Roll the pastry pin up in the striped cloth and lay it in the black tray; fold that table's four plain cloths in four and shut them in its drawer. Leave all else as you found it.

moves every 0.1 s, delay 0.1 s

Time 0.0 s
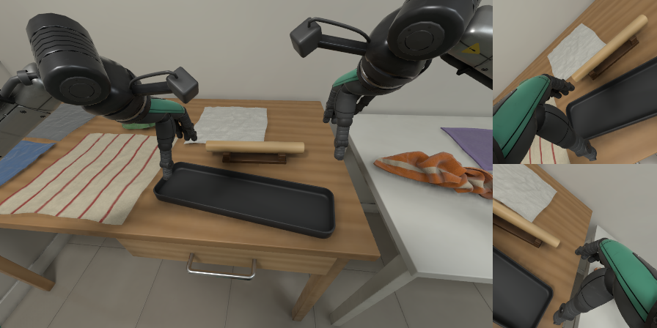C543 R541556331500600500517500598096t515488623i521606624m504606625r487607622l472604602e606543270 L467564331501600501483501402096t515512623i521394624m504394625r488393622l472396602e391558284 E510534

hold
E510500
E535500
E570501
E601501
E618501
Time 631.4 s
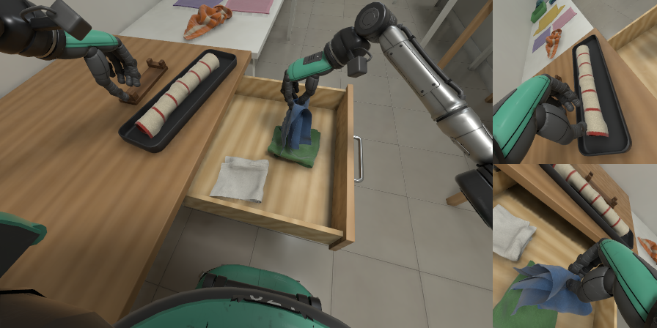C557 R530594358496600501405496531000t515539623i523551626m503553626r487547622l473549609e586564277 L439565342502600508479509403026t515474624i521432625m504433625r487432622l472430609e374520252 E511549

hold
hold
hold
hold
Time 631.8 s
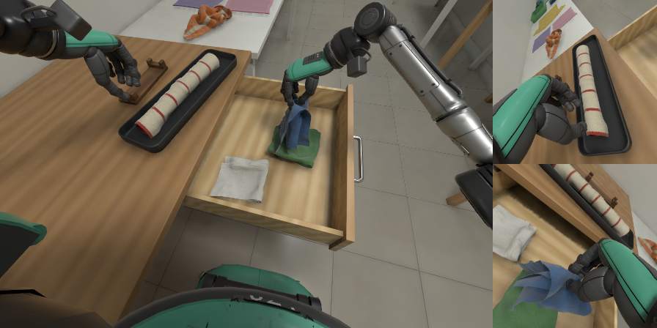C557 R530594358496600501405496531000t515539623i523551626m503553626r487547622l473549609e586564277 L439565342502600508479509403026t515474624i521432625m504433625r487432622l472430609e374520252 E511549

hold
hold
hold
hold
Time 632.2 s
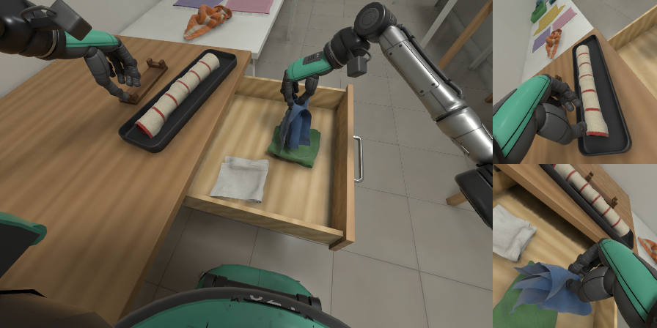C557 R530594358496600501405496531000t515539623i523551626m503553626r487547622l473549609e586564277 L439565342502600508479509403026t515474624i521432625m504433625r487432622l472430609e374520252 E511549

hold
hold
hold
hold
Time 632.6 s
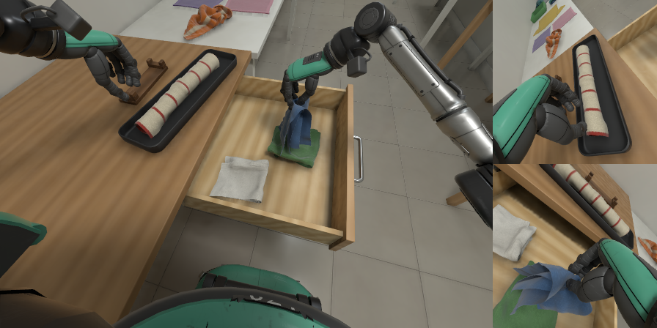C557 R530594358496600501405496531000t515539623i523551626m503553626r487547622l473549609e586564277 L439565342502600508479509403026t515474624i521432625m504433625r487432622l472430609e374520252 E511549

hold
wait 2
R500501498
R499503497500501500500
R498505496e505501496
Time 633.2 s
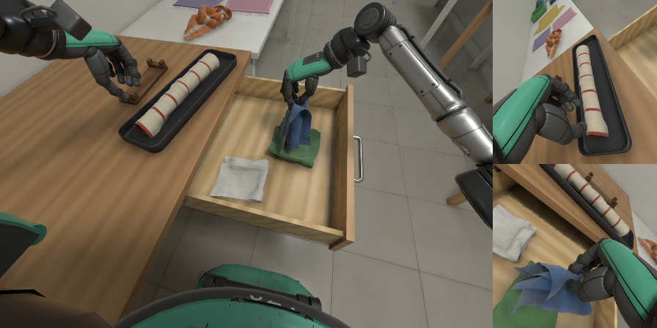C557 R530594357496600501405496531000t515539623i523551626m503553626r487547622l473549609e587565277 L439565342502600508479509403026t515474624i521432625m504433625r487432622l472430609e374520252 E511549

R498507495500502500500
R497508494500503500500
R496510492500503500500
R494510494500503500500
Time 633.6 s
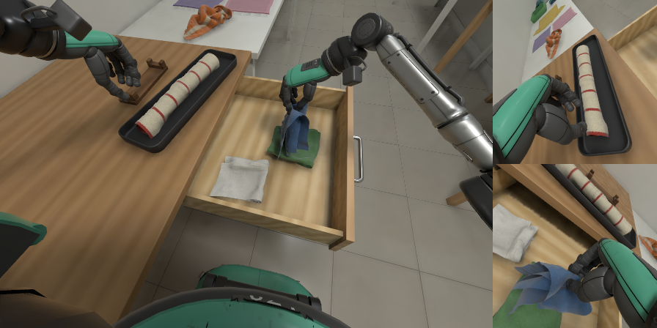C557 R529597355497600501406496534000t515539623i523551626m503553626r487547622l473549609e589567275 L439565342502600508479509403026t515474624i521432625m504433625r487432622l472430609e374520252 E511549

R493511496500503500500
R490510499500502499500
R489509501
R488509503
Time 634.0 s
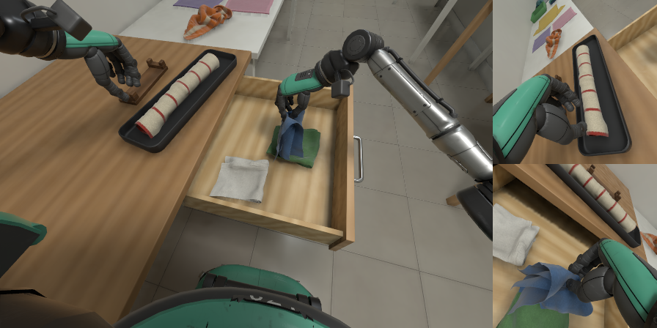C557 R526602354497600501407497537000t515539623i523551626m503553626r487547622l473549609e587569274 L439565342502600508479509403026t515474624i521432625m504433625r487432622l472430609e374520252 E511549

R487509504
R487508504500501500500
R487508505500501499500
R487508505
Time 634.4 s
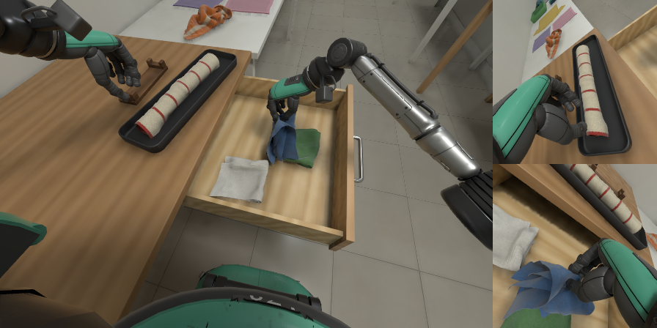C557 R520605356498600501408498538000t514539623i523551626m503553626r487547622l473549609e583570276 L439565342502600508479509403026t515474624i521432625m504433625r487432622l472430609e374520252 E511549

R486508505
R486508504500501500500
R486508504500501499500
R487508505
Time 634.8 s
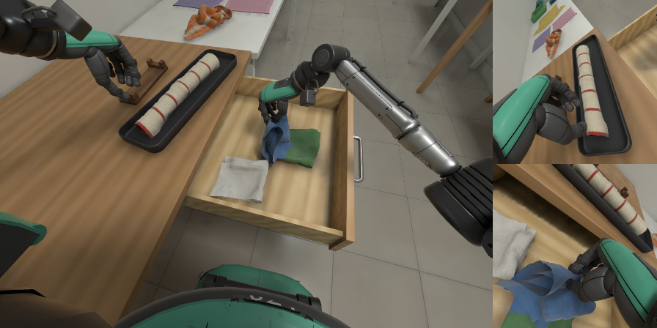C557 R515609358499600500408499539000t514539623i523551626m503553626r487547622l473549609e578570278 L439565342502600508479509403026t515474624i521432625m504433625r487432622l472430609e374520252 E511549

R487508505
R487508505500501500500
R487508505
R487508504500501499500
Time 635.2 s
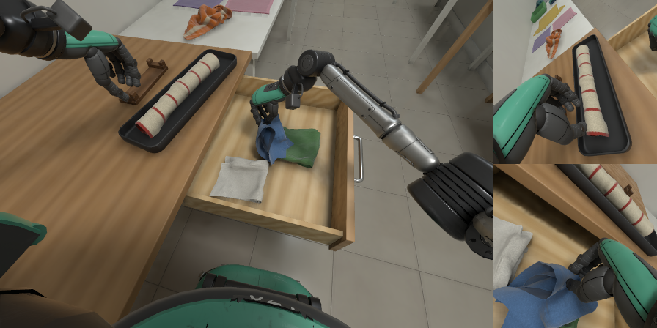C557 R509613360499600500408499539000t514539623i523551626m503553626r487547622l473549609e572570280 L439565342502600508479509403026t515474624i521432625m504433625r487432622l472430609e374520252 E511549

R487509504
R488509504
R488510504500500501500
R489510504
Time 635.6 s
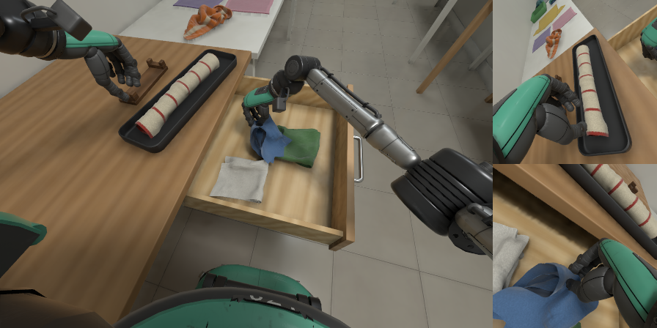C557 R504617362500600500408500540000t514539623i523551626m503553626r487547622l473549609e567570282 L439565342502600508479509403026t515474624i521432625m504433625r487432622l472430609e374520252 E511549

R490510503501500501500
R492508502
R494507502
R495505502
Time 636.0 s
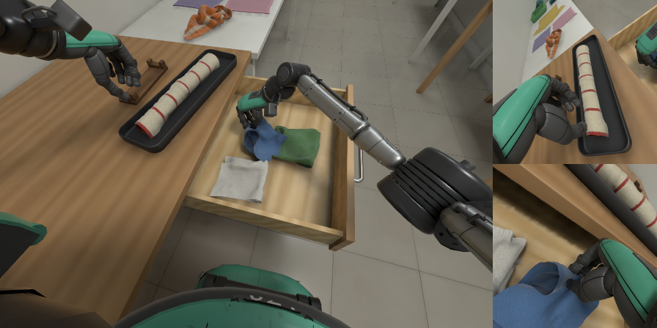C557 R500621363499600500408499540000t514539623i523551626m503553626r487547622l473549609e563570282 L439565342502600508479509403026t515474624i521432625m504433625r487432622l472430609e374520252 E511549

R496503501
hold
hold
hold
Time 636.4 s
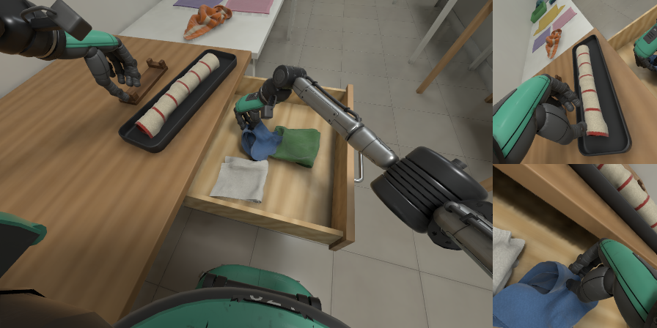C557 R499622364499600501408499540000t514539623i523551626m503553626r487547622l473549609e561570283 L439565342502600508479509403026t515474624i521432625m504433625r487432622l472430609e374520252 E511549

hold
R499500501500500501500
R498502501
R498503501501500501500
R497504501501500502500
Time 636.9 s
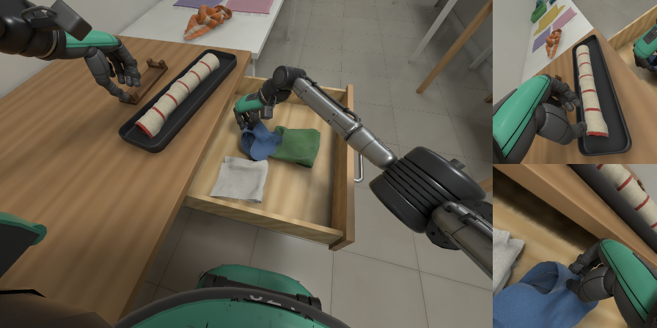C557 R498623364498600501408498540000t514539623i523551626m503553626r487547622l473549609e561570282 L439565342502600508479509403026t515474624i521432625m504433625r487432622l472430609e374520252 E511549

R497504502
R496504502500500502500
R497503502501500502500
R497504501e500499501
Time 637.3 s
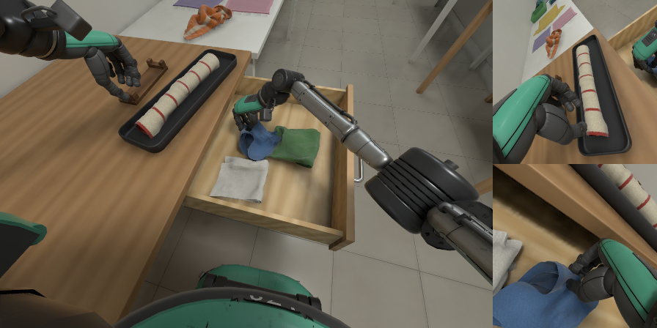C557 R497624365495600502409495540000t514539623i523551626m503553626r487547622l473549609e559570282 L439565342502600508479509403026t515474624i521432625m504433625r487432622l472430609e374520252 E511549

R497504501501500501500e500498501
R497504502501500502500e498498501
R497504502501500502500e497499500
R497504502501501502500e497499500
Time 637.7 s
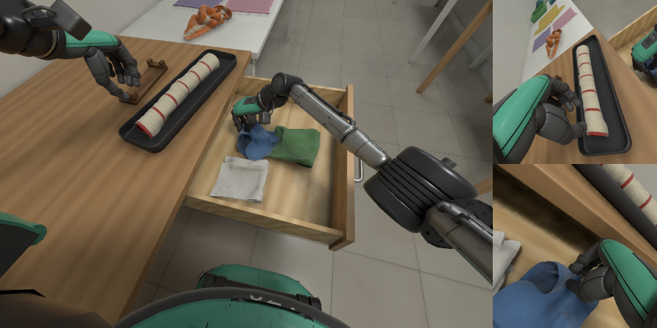C557 R495626366493600503409492540000t514539623i523551626m503553626r487547622l473549609e558570283 L439565342502600508479509403026t515474624i521432625m504433625r487432622l472430609e374520252 E511549

R497504502e497500500
R497504501501500502500e497500501
R497504502501500502500e498500501
R497503502501500502500e497499501
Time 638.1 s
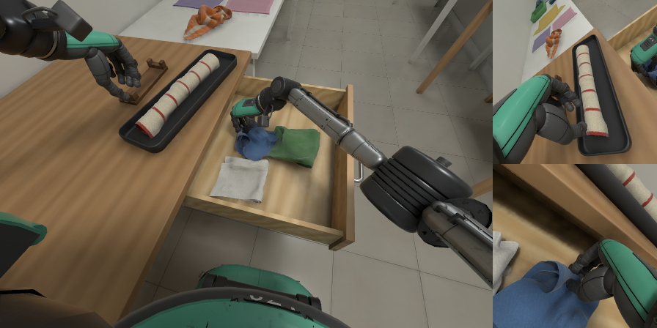C557 R494628367490599504409489540000t514539623i523551626m503553626r487547622l473549609e557570283 L439565343502600508479509403026t515474624i521432625m504433625r487432622l472430609e374520252 E511549

R497504501e497499501
R498502501501500501500e498498501
R499501500e499499500
R500500500500500501500
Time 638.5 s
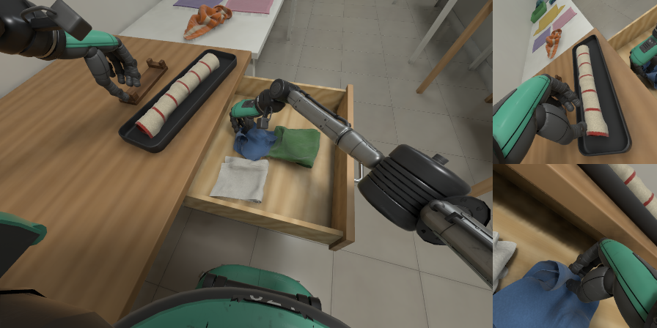C557 R493629367489599505409487540000t514539623i523551626m503553626r487547622l473549609e556569283 L439566343502600508479509403026t515474624i521432625m504433625r487432622l472430609e374520252 E511549

hold
hold
Rt503522491i497486494m501492496r500501500l499501500
R500499499501500501500t502511496i498496498m501499498r500508501l499506501
R500499499501500502500t501495500i499510500m501510499r499516501l499516501e507501500
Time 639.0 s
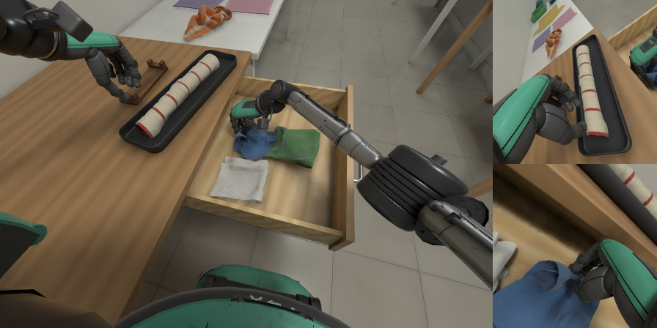C557 R493630367488599505409487540000t515539623i524551626m503553626r487548622l472550609e556570283 L439566343502600508479509403026t515474624i521432625m504433625r487432622l472430609e374520252 E511549

R500500499501500502500t500487501i498516500m501513499r500518500l500518500e507500501
R500499499501499502500t501484501i498516499m500514499l500511499
R499500499501499503500t500489501i498509500m500507500r501507499l501507499
R499500499501500503500t500496500i499503500
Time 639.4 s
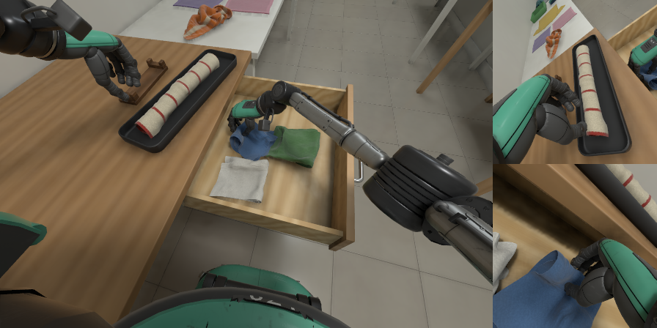C557 R492629367485599507410483539025t515527624i521567625m504567625r487567622l472567609e558570283 L439565342502600508479509403026t515474624i521432625m504433625r487432622l472430609e374520252 E511549

R499500499
hold
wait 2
Rt500501500
R500499499500500501500
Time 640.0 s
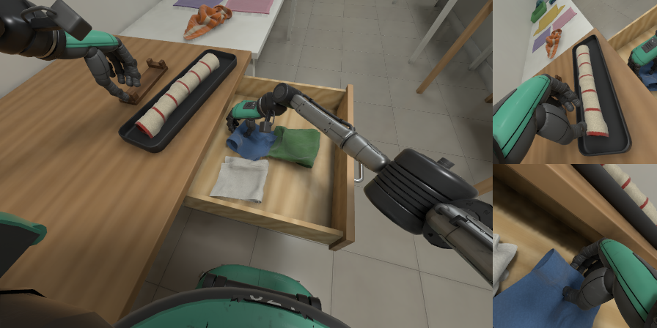C557 R492629367483598507410481539028t515525624i521568625m504568625r488569621l473570609e559570282 L439565342502600508479509403026t515474624i521432625m504433625r487432622l472430609e374520252 E511549

R499499499
R499500499501500502500
R499500499501500502500
R499500499501501502500
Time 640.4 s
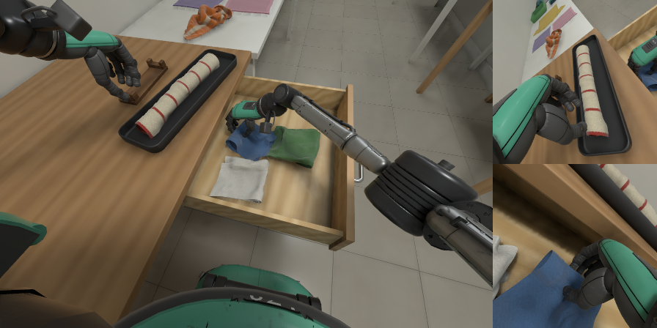C557 R492629366481598508410479539027t515526624i521568625m504568625r488569621l473570609e560571282 L439565342502600508479509403026t515474624i521432625m504433625r487432622l472430609e374520252 E511549

R498499499501501503500
R498499499502500503500
R497499499502500503500
R497500498501501503500
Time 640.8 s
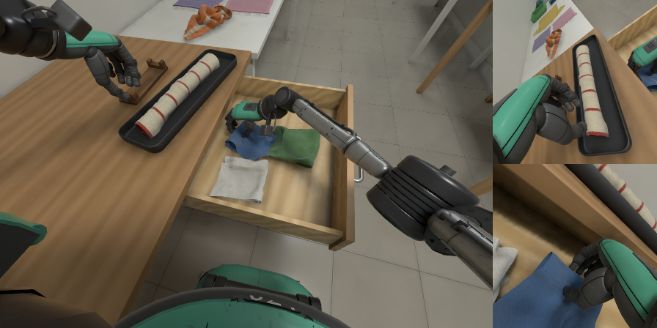C557 R490629366477597511412474539027t515526624i521568625m504568625r488569621l473570609e561573281 L439565342502600508479509403026t515474624i521432625m504433625r487432622l472430609e374520252 E511549

R497500498501501504500
R498500499502500504500
R498499499502500503500
R498500498501501503500
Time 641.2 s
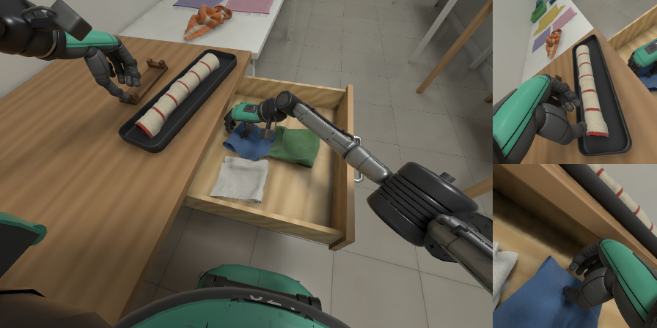C557 R489629366472595513413469539027t515526624i521568625m504568625r488569621l473570609e561575279 L439565342502600508479509403026t515474624i521432625m504433625r487432622l472430609e374520252 E511549

R498500498501501503500
R498499499501500503500
R497499499501500503500
R497500498501501503500
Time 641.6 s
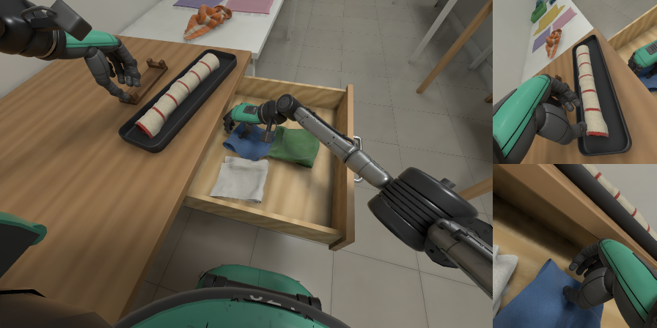C557 R488629365468594515415465540027t515526624i521568625m504568625r488569621l473570609e562577278 L439565342502600508479509403026t515474624i521432625m504433625r487432622l472430609e374520252 E511549

R497500498502501503500
R498499499502500503500
R497499499502500504500
hold
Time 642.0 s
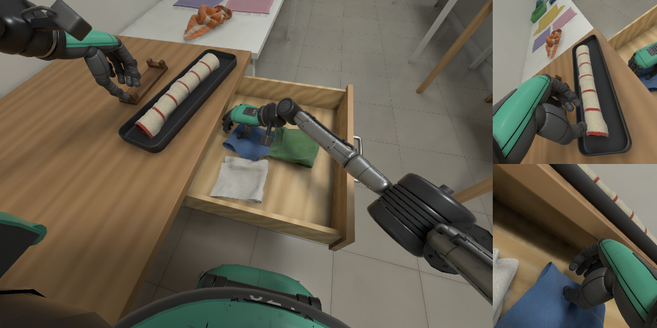C557 R487628365464592517417460539027t515526624i521568625m504568625r488569621l473570609e562579276 L439565342502600508479509403026t515474624i521432625m504433625r487432622l472430609e374520252 E511549

R498500499501501503500
R498499499
R499500499501500502500
R499500499
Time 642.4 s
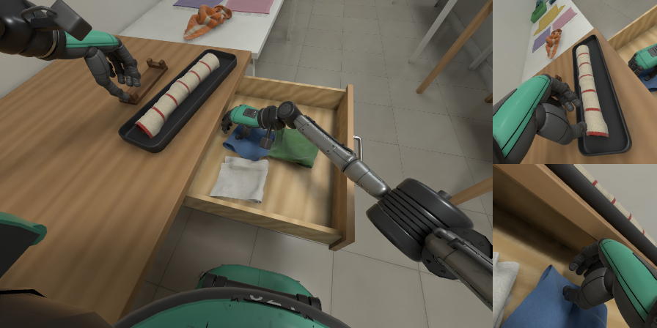C557 R486628365461590519419457539027t515526624i521568625m504568625r488569621l473570609e562580275 L439565342502600508479509403026t515474624i521432625m504433625r487432622l472430609e374520252 E511549

hold
hold
hold
R502496499
R504492499
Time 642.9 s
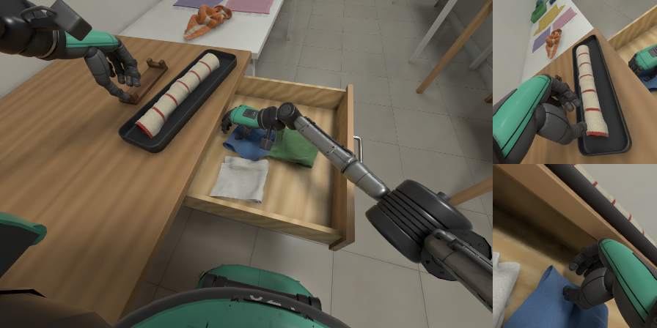C557 R486628364460590519419456539027t515526624i521568625m504568625r488569621l473570609e562581275 L439565342502600508479509403026t515474624i521432625m504433625r487432622l472430609e374520252 E511549

R507489498
R508486497
R510483496
R511480495500499499500e520494500
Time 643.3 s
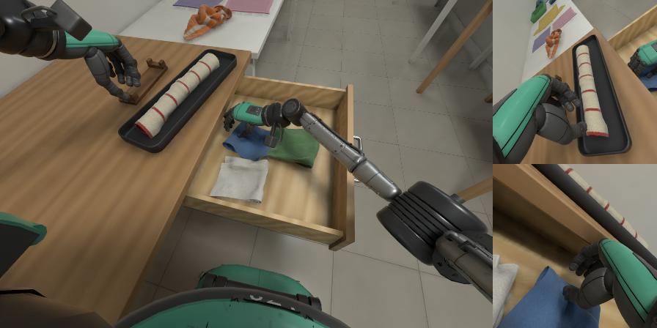C557 R489623363461590519419456539027t515526624i521568625m504566625r488569621l473570609e568581274 L439565342502600508479509403026t515474624i521432625m504433625r487432622l472430609e374520252 E511549

R512480494499499499500
R512483493499499499500
R512484494499499499500
R510486495
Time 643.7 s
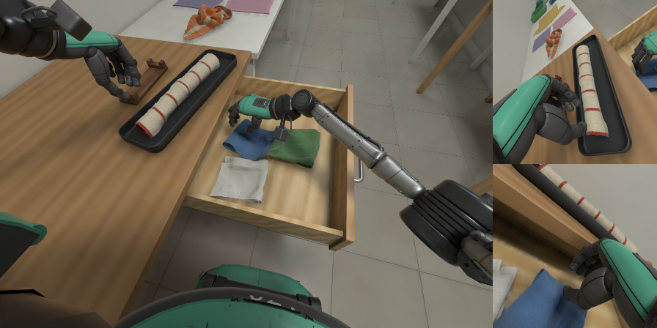C557 R494615361462591518418458538027t515526624i521568625m504568625r488569621l473570609e576578273 L439565342502600508479509403026t515474624i521432625m504433625r487432622l472430609e374520252 E511549

R508489496499500499500
R506492497
R503495499
hold
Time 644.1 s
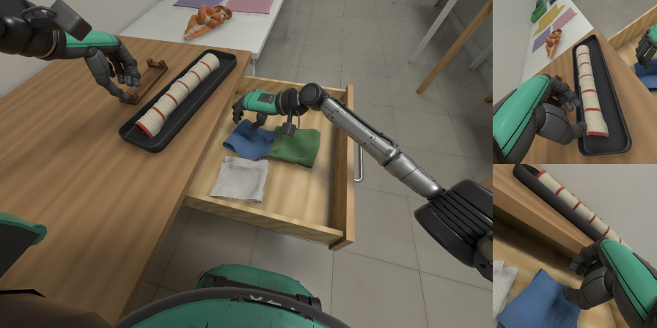C557 R497612359463591517417459539027t515526624i521568625m504568625r488569621l473570609e579577273 L439565342502600508479509403026t515474624i521432625m504433625r487432622l472430609e374520252 E511549

hold
hold
R502496498500499499500t500494500i500506500m500506500r500506500l500507500
R505492497499499498500t500488500i500511500m500512500r500512500l500511500
R509488496499499497500t500487500i500512500m500512500r500512500l500512500
